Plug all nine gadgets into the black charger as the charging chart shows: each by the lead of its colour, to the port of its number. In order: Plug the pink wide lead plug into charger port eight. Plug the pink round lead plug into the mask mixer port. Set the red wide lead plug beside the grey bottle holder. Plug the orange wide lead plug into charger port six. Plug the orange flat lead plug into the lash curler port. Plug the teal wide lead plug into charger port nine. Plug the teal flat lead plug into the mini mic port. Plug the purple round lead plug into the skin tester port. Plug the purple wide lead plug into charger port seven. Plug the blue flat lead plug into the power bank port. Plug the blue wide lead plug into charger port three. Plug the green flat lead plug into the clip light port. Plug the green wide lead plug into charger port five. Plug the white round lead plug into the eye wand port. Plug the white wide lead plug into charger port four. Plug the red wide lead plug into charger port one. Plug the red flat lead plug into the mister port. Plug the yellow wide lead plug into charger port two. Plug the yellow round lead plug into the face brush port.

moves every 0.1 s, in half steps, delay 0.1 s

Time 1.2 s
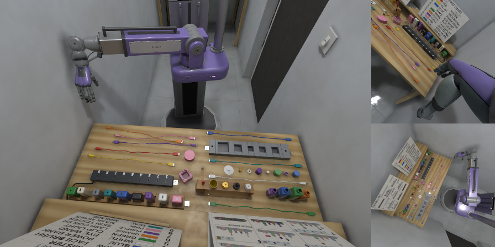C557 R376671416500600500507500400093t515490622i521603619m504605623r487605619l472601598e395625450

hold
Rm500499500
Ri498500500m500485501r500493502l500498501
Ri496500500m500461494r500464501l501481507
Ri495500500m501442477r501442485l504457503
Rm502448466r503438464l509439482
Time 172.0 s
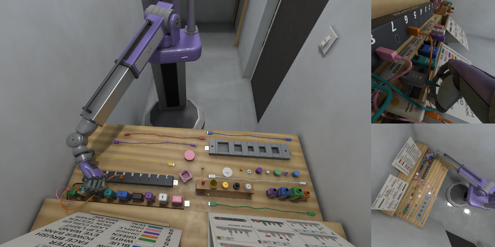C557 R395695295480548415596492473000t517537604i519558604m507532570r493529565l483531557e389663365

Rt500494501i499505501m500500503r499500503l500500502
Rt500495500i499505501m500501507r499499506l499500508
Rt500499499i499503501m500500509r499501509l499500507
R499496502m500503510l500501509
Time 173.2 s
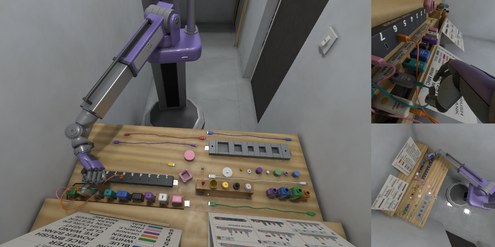C557 R396686301480548415596492473001t517533604i518563605m506535586r492531578l482532570e391656371

hold
hold
R520492515t500496499i499503500
R545484530501502498500t500493500i499507500
R574482544509508492500t500490500i499510500
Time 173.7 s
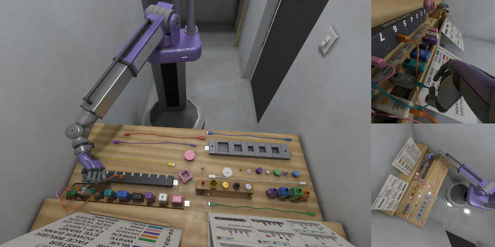C557 R398686301480548415596492473002t517532604i518564605m506536587r492531578l482532570e392656372

R597484551518514483500t500490502i499511500
R607488552527522475500t499489503i499511502
R608492551531526470500t498489506i498510506
R607496546535528465500t498488510i498511511
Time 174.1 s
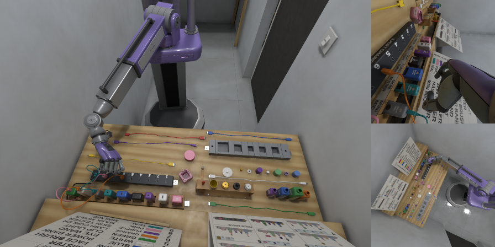C557 R416684312478561424591485462021t517520606i517576605m506536587r492531578l482532570e411650381

R602500540537530464500t499489513i499511514
R597506537540532463500t501492510i500507510
R594510535540532463500t500496506
R592510535538532462500i500500501
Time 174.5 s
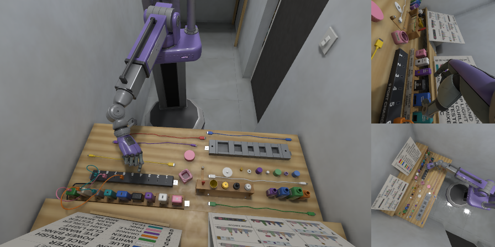C557 R439685322482584449575478437042t515506619i515590620m506536587r492531578l482532570e431643387

R592514533538532462500
R594520533538532462500
R596524534537530464500
R597530537537530464500
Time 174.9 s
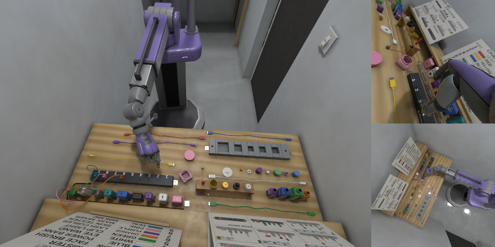C557 R460689330498598478551482416042t515505621i515590621m506536587r492531578l482532570e447641388

R599536537535528465500
R597546537530524472500
R592554533524518478500
R583566530513512485500
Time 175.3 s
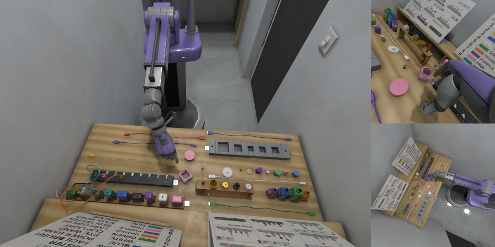C557 R482698339519598502529496405043t515505621i515590621m506536587r492531578l482532570e461646389

R569574527
R542566518
R518548508
R505526504
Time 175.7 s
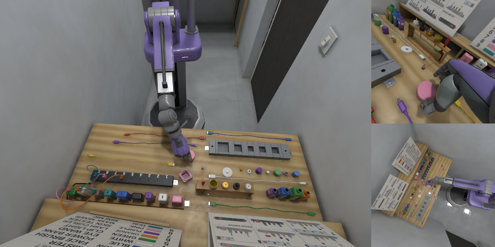C557 R496711344525597506524500403043t515505621i515590621m506536587r492531578l482532570e472658392

hold
hold
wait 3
R496498499
hold
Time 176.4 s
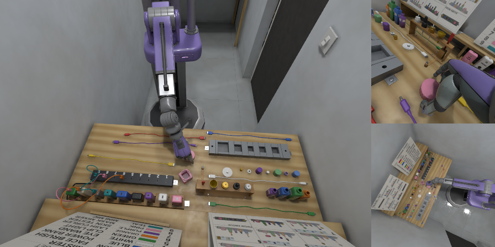C557 R498716345525597506524500403043t515505621i515590621m506536587r492531578l482532570e473661392

hold
hold
R499510502
R499520502
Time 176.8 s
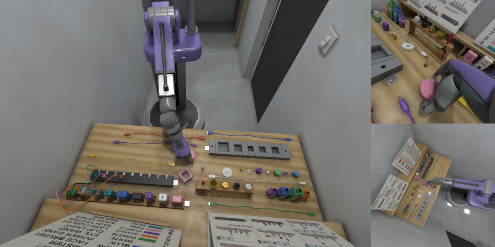C557 R497716345525597506524500403043t515505621i515590621m506536587r492531578l482532570e473661392

R499524502
R499522502
R499520502t499500500
R500522500t499500499i500499498
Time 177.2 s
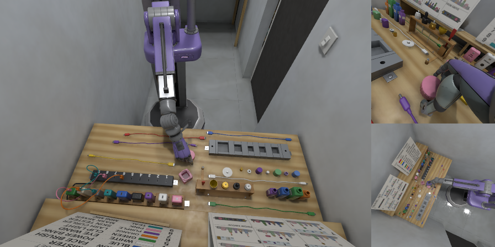C557 R497720345525597507524500403042t516506621i515590621m506536587r492531578l482532570e473664391

R502522501t498504493i500495493
Ri500495492
Rt497504494
Rt497506493i500493493
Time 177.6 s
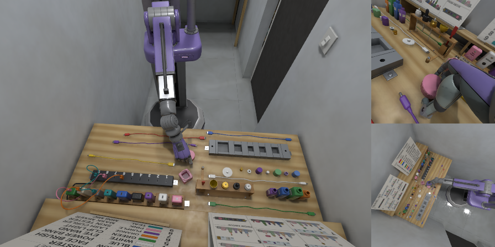C557 R497721345525597508524501403039t518508615i515588616m506536587r492531578l482532570e473665391

Rt499508493i501494493
Ri501495493
R499506502500498500500t499500500i501496495
Rt498502500i500498501
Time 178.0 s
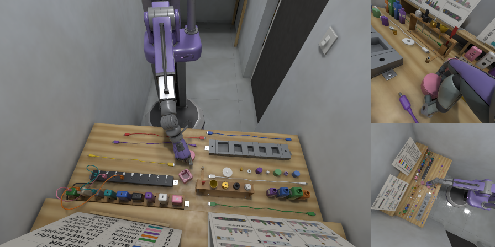C557 R497722345525597506524499403030t518514608i516581607m506537586r492531578l482532570e473666391

Rt497505500i500495502m500499498r500499497l501500498
Rt499510498i501493501m500498496r500499496l502499496
Ri501493499r500499496
Rm501498496r500499496l502499496
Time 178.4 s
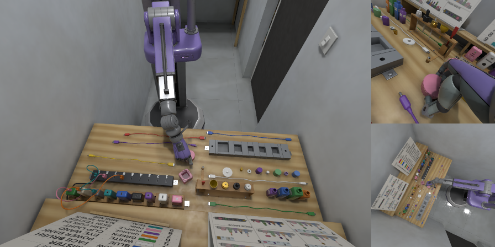C557 R497722345525597506525499403030t516513609i516579608m506536584r492531576l482532568e473666391

Rm501499496r500499496l501499496
Rm501499496r500499496l501499496
Rm500499496r500499496l501499496
Rm500499496r500499496l501500496
Rt501511498i501493499m500499496r500499496
R500500500503502499500t501513498i501490499m500499496r500499496
R501498496t501514497m500499496r500499496l500501498
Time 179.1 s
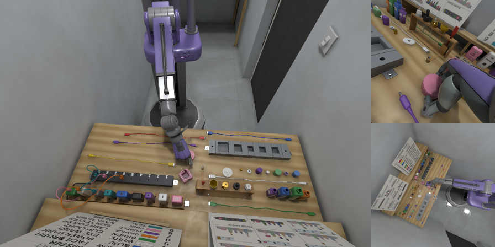C557 R497722345525597506525499403029t516513609i516579608m507535577r492529569l484530560e473666391

R504498489i501490498m500499496r500500496
R506498481m500499497
R508500475
R508504475
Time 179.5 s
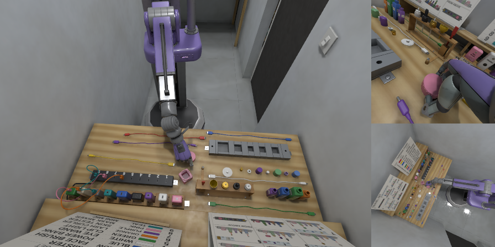C557 R498722342525597507524500403027t516514609i516580608m507534572r492528566l483531557e473666389

R503506486t501512498m500499498r499501498
R499508496
hold
hold
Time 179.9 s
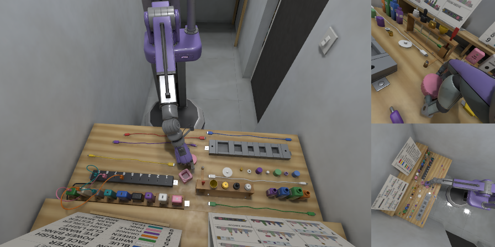C557 R499722339525597506524500403027t517513609i516579608m507533570r492529565l483531557e474666386

R497510501
R497512501t500510499i501493499
R498514499t500503500i500498500r500500499
Rt500500501i500500501m501500500r501500500l501500500
Rt500500501i500501502m500500501r499500500l501500500
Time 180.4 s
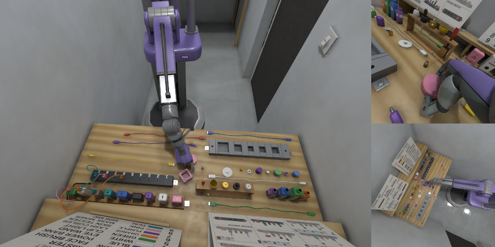C557 R499722339525597505524499403028t517512609i516579608m506533570r492529565l483531557e475667386

Rt500499502r499500500l499500500
R499512502t499499503i500501503r499500500l499500500
Rt499497506i500503505
Rt498493510i499507510m500500505r500500503l500500502
R499514502503498499500t497492512i500505510m500500509l501499506
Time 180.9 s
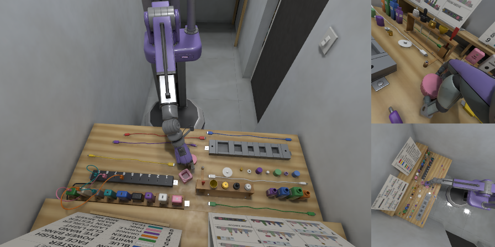C557 R499722339525597506524500403030t518511611i516581612m506533570r491529565l482531556e474667385

Rt495492510i499507508m500502512r500502509l500501510
Rt497492505i500511503m500503510l500500506
Rt497489502m500503508r500502506
R506530502t497487501i500507499r500501503l500500505
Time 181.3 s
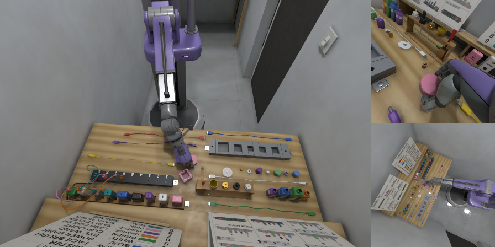C557 R498720339525596508525501403030t519515621i515586623m506534582r492530573l482531564e474665384

R505518504t494486501m500501503r500501503l500501506
R505506504t492485501
R503488503t492483501i499503499l500501502
R501476504t495488500i500501500l500501501
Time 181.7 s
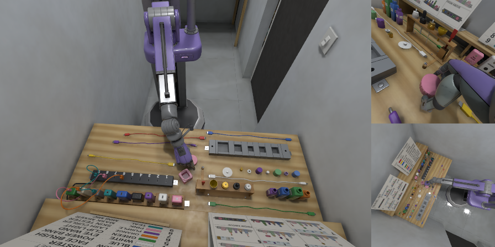C557 R499720339525596508525502403037t518512621i515592622m506536587r492531578l482531569e474664384

R499478504t501503500i500497500
R497488501t503515500i501489502m500499497r500499497l501500499
Rt502504500i500498500m500501500r500499500l500500501
Rt500499499i500500499
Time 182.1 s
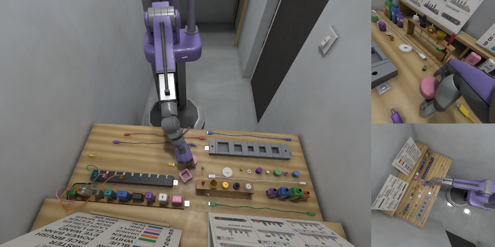C557 R499717339525596508525501403042t514506621i515590622m506536586r492532578l482532570e474661385

R499496502500502500500t500495500m500501502r500500501
R504480506499506497500t500498500m500500501
R513460511499510491500
R525444519500522481500
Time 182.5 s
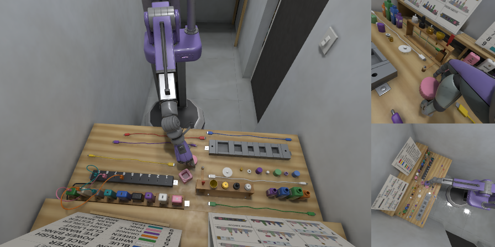C557 R499716339525596507524501403042t515505621i515589621m506537587r492531578l482532570e475660386

R535440527500536475500
R546442534501538473500
R553450539501534473500
R546464532501522484500
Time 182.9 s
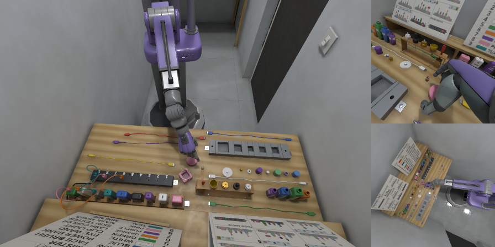C557 R508703344542591499501499400042t515505621i515590621m506536587r492531579l482532570e480653396

R533476521500508494500
R518488510
hold
hold
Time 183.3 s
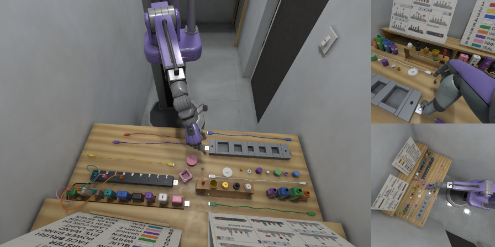C557 R516697349548587495491500400042t515505621i515590621m506536587r492531579l482532570e486649403

R497498501
B500499500
B498490500
B496477500
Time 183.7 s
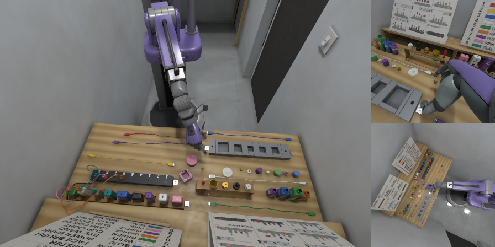C557 R516697349548587495491500400042t515505621i515590621m506536587r492531579l482532570e485649403

B494466500
B494465500
B496475500
hold
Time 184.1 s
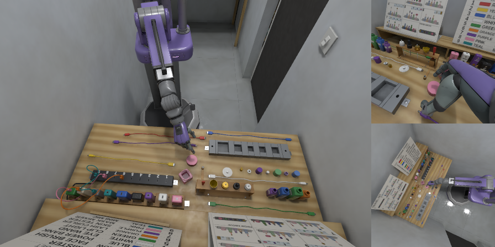C557 R502697350549587495491500400042t515505621i515590621m506536587r492531579l482532570e472649405

hold
R506502508 B500500500
R501504515t500503494i499496493
R499510521t500507489i500493489
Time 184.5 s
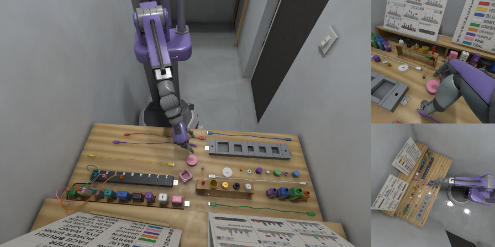C557 R501697351548587495491500400042t515505621i515590621m506536587r492531579l482532570e470649405

R504516527t501510487i501490485
R504520527t502511489i502490489
R503524524t502510493i502490494
R504526520t501510496i501490498
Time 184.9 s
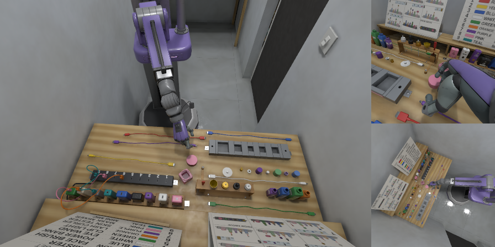C557 R501701357548587495491499400024t517517607i516577606m506536587r492531579l482532570e471652410

R502528520t501510498i501495500
R501530515t500504499i500495500
R500530513t500502500i500496500
R501532511i500496500
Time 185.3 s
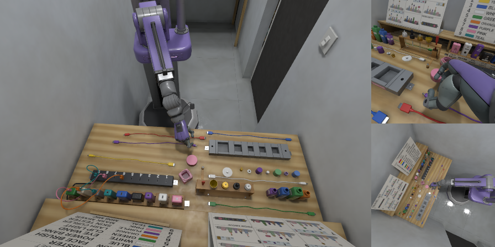C557 R502708360549587495491500400011t517527604i517570605m506536587r492531579l482532570e471657413

R499532508502498501500t500501500
R500532506t500499499
R499530504t500502498i501496498m500500499r500500498l501500499
R499524504t500501500i500499500m499500500r500500499l500501500
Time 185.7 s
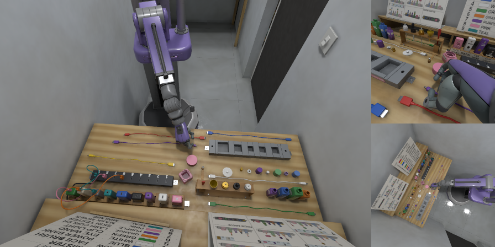C557 R502714362548587496492500400009t517527604i518567605m506536587r492531579l482532570e471663414

R497514501t500501500i500499499m499500500
R497506501t500501501i499502501m500500501
Ri500501500
hold
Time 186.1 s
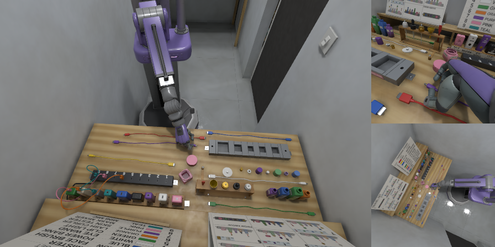C557 R502718362548587496492500400007t517528604i518565605m506536587r492531578l481533570e471666414

hold
R493510496500516500500t500501500i500499500m500500499
R490520492498528499500t501504499i501496499m500499498r500500498l501499499
R496520494498520499500t501501500i500499500m500500499r499500500l501500501
R499520497
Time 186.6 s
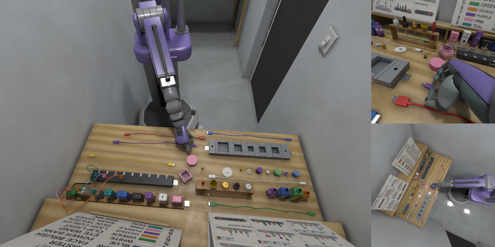C557 R501721361548587490480500402003t518531604i518564604m506536586r492531577l482532570e473668415

R498518499t500499500m500501501r500500501
R497512501
hold
hold
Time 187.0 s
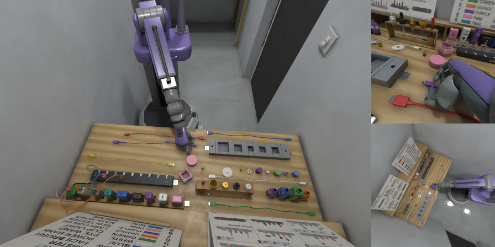C557 R501724360548587489479500402005t518531604i518564604m506536586r491531579l482532571e474671415

Rt500501500i500499500
Rt499504500i500496500
hold
Rt499504500i500496500
Ri501496500
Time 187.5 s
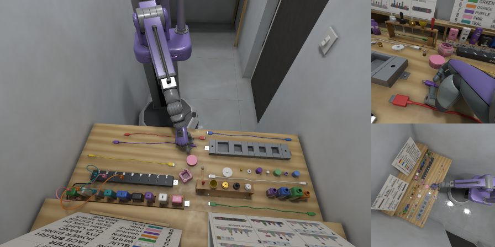C557 R501724360547587489479500402002t518532603i518562604m506537587r491531579l482532571e474671415

Ri501496499
Rt500499501i500499500
Rt500502499i500497498m500499499r500499498l501500499
Rt500505498i501494497m500498496r500499496l501499496
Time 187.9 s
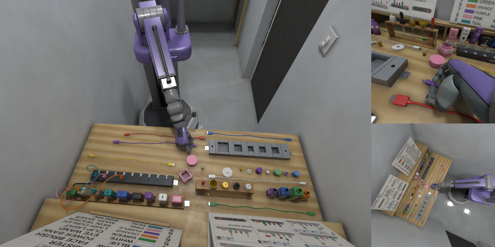C557 R501724360547587489479500402000t518535603i519559604m506537587r491531579l482532571e474671415

Rt500506497i501493496l502499496
Rm500498496r500499496l502499496
Rt500506497m500498496r500499496l502499496
Rm500498496r500499496l501499496
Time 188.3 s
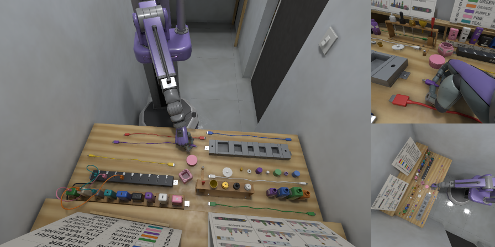C557 R501724361547587489479500402000t518536603i519558604m506535583r492531575l483531567e474671415

Rm500499496r500499496l501499496
Rm500499496r500499496l501499496
R498498499t500506497i502492496m500499496r500499496l501500497
R498488499t500509495i502490494m500499496r500499496
